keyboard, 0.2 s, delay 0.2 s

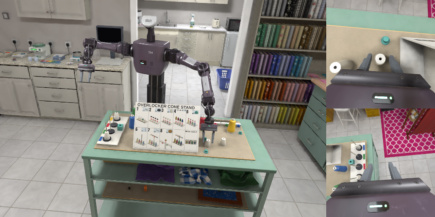R -546 648 1641, -5 82 -57, -100 0 8, 46. L 349 959 1368, -4 85 -52, -100 0 8, 51. Base. Camera 1808, 2 46 89, 100 -4 0

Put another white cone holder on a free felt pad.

L> x25
